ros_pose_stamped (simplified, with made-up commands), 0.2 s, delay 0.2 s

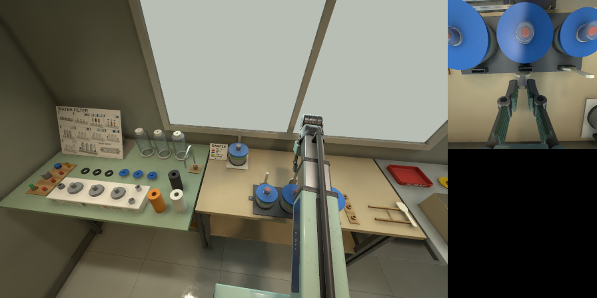R 627 -95 173, -22 -1 -98, 0 100 -1, 15. Base. Camera 37 181 801, 73 9 -67, 13 -99 0
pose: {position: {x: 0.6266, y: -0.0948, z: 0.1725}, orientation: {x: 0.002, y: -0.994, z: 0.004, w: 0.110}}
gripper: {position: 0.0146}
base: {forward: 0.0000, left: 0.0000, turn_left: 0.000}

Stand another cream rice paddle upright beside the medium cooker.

pose: {position: {x: 0.6264, y: -0.0881, z: 0.1670}, orientation: {x: 0.003, y: -0.992, z: 0.000, w: 0.122}}
gripper: {position: 0.0077}
base: {forward: 0.0000, left: -0.0002, turn_left: 0.000}
